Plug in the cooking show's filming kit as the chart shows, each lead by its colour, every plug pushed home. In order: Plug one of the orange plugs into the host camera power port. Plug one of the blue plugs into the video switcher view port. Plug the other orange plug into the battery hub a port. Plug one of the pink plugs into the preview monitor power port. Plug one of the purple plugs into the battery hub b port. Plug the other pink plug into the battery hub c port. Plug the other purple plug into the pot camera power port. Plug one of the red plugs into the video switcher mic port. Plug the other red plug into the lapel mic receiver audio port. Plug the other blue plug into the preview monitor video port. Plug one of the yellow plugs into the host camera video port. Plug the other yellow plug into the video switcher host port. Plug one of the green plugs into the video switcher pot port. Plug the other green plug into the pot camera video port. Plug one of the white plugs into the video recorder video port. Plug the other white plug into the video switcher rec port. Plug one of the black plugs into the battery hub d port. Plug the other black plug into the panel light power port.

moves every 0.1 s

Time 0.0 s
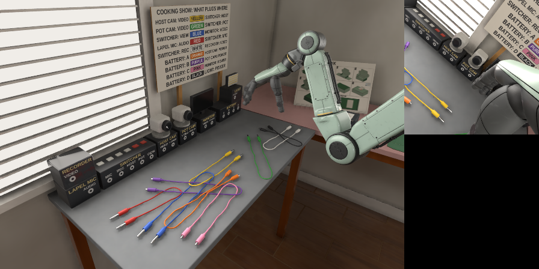C529 R563592471500600500415500553115t519487648i527625649m505626650r484626645e618604416

hold
Rm500498500
Ri497500500m500477498r500488501
Ri495500500m501448482r500451492
Ri493500499m502435455r502430465
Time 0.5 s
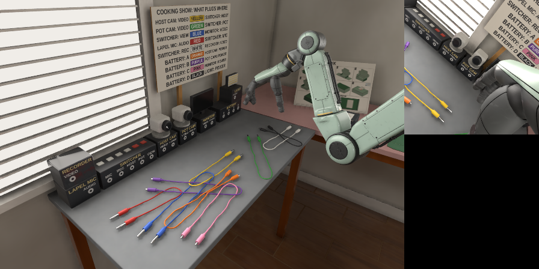C529 R563592471500600500415500553099t519487648i524624649m506586640r483593643e618604416

Rm502453450r503440438
Rm502480464r504472444
hold
Rm500498492r500500491
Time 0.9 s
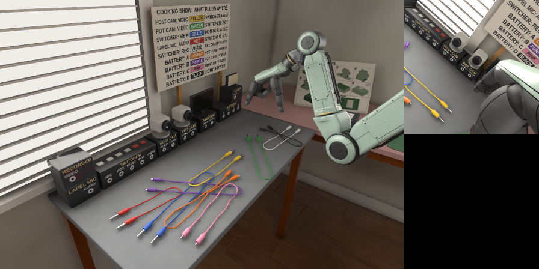C529 R563592471500600500415500553081t520487647i520621650m508553595r487549581e618604416

Rm500499494
R500498500
R500494500e500494500
R500488500e500487499
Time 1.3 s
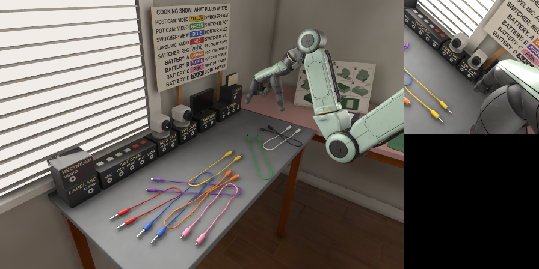C529 R563590471500600500415500553080t520487647i520621650m508552590r487549580e618603416

R500482500e500482499
R500478500e499479501
R500474500e498477504
R500476500e498478503
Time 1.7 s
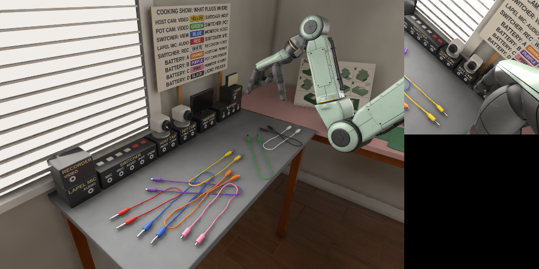C529 R563580472500600500415500553080t520487647i520621650m508552590r487549580e618594417

R500479500e500480501
R500481499e500480500
R500482499e501481499
R500481500e501481499
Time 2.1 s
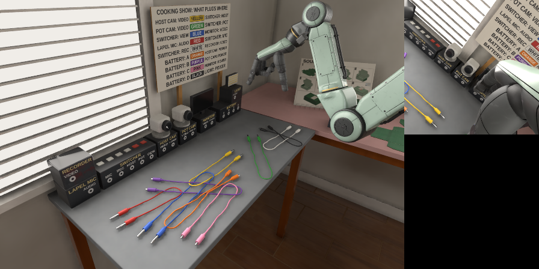C529 R563571471500600500415500553080t520487647i520621650m508552590r487549580e617585417

R500480500e500480500
R500480500e500480500
R500480500e500480500
R500481500e500480500
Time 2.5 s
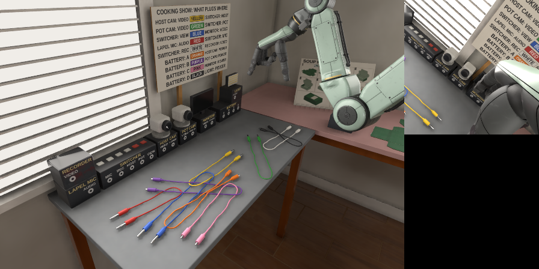C529 R563562471500600500415500553080t520487647i520621650m508552590r487549580e617576417

R500481500e500481500
R500481500e500481500
R500481500e500481500
R500482500e501481499
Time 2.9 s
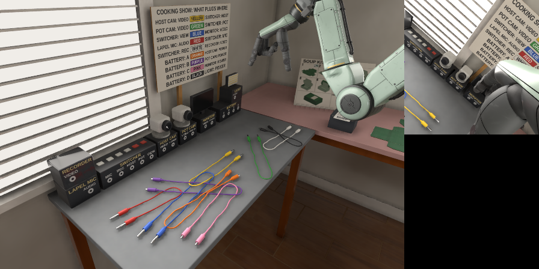C529 R563553471500600500415500553080t520487647i520621650m508552590r487549580e617567417

R500484500e502482497
R500488500e503485496
R500494500
hold
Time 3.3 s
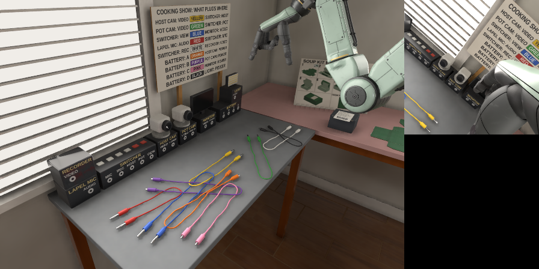C529 R563549471500600500415500553080t520487647i520621650m508552590r487549580e618561416

hold
R500499500
hold
Rt500501500i499500500
R501504497499497500500t500504501i500497500
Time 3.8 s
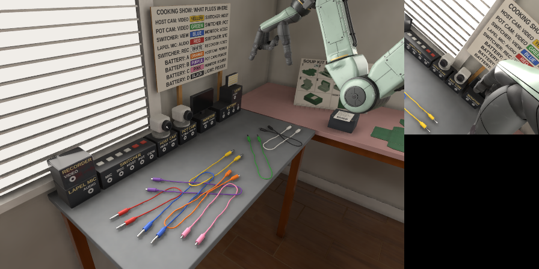C529 R563549471500600500415500553080t520487648i520620650m508552590r487549580e618561416

R502511492499492500500t500507501i500494500
R502518487498486499500t500509501i500491500
R503523483497480499500t500510501i500490500
R504528480497477499500t500511500i500490500
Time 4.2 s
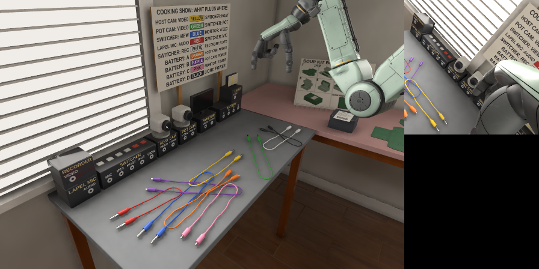C529 R564557466501600498406502534065t520497649i520611650m508552590r487549580e622564413

R504533478498475499500t500511500i500489497
R504535476499473500500t500510499i500489491
R504536475500473500500t500508497i501490486
R505537474502473500500t500509491i502491484
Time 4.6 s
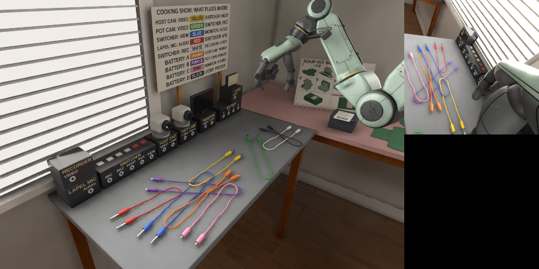C529 R566572455504600498400503494044t520510648i520595641m508552590r487549580e627568405

R505537473504474499500t501511483i502491489
R504537473505474498500t502509483i502491495
R504536474506474498500t501508489i501490499
R504536475507475497500t501508496i501495500
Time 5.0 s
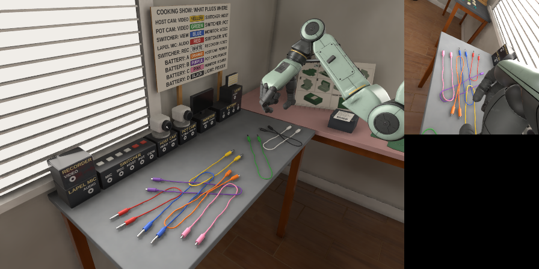C529 R568589444505600508411508455026t522523630i523583631m508552590r487549580e631572395

R504535475508475496500t501510499i501495500
R505533475509475495500i500496500
R505531476509475494500t500503500
R505531476508475492500t500501500i500498500
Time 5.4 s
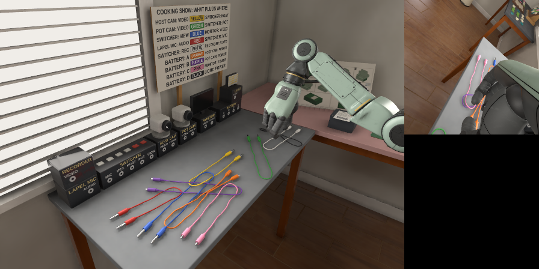C529 R571604434506597523436522426014t523532629i523578631m508552590r487549580e634574385

R505530477507476491500t499501500
R504529478506476491500t500503500
R505528479505475491500t500501499i500498499r500500499
R505527479505475491500i500500499
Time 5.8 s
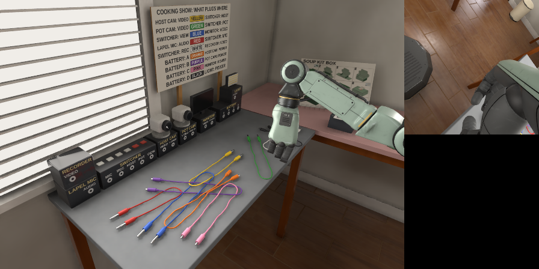C529 R573618424508593536472537411011t522534629i523577631m508552590r487549580e636575380

R505527479504476490500t500501500i500501500
R505527479502476489500t500502500i500501500
R505526480501475489500
R505525480501475490500
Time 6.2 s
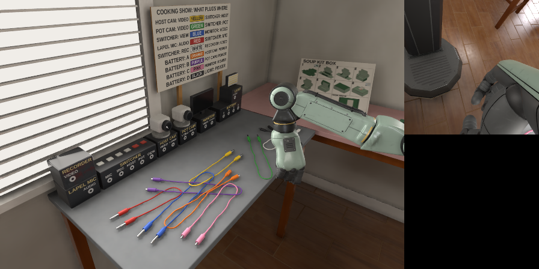C529 R575630415508590544515542411010t522535629i523577630m508552590r487549579e636575376

R505524480500476490500
R505523481499478490500
R505521483499480492500
R504517486499485495500
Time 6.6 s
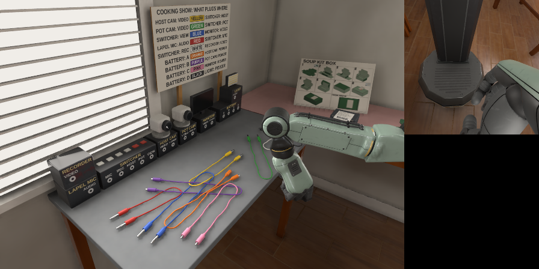C529 R578640407505588546550538422010t522536629i524577630m508552590r487549579e636575375

R503513489500490497500
R502508494500494499500
R501503498
hold
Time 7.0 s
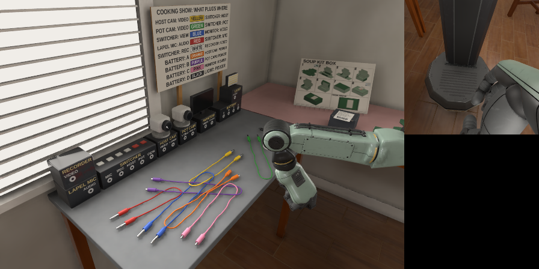C529 R578644404502588547559537428010t522536629i524577630m508552590r487549579e637575374

hold
hold
B504500500
B513500500
B524500500
